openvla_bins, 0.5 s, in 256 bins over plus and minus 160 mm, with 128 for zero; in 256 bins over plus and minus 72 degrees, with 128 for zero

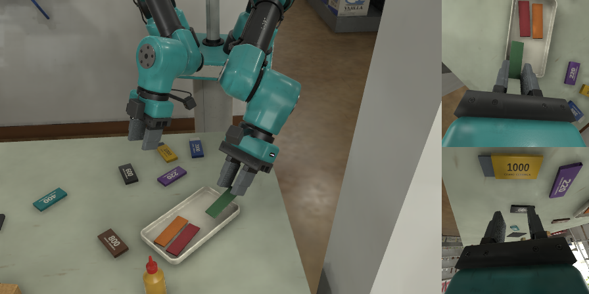R -175 -17 886, -26 91 33, 71 41 -57, 42. L 22 73 757, -42 90 9, -73 -40 55, 24. Camera 1421, -1 -81 -59

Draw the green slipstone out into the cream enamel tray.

128 128 128 128 128 128 114 122 147 131 127 127 129 1
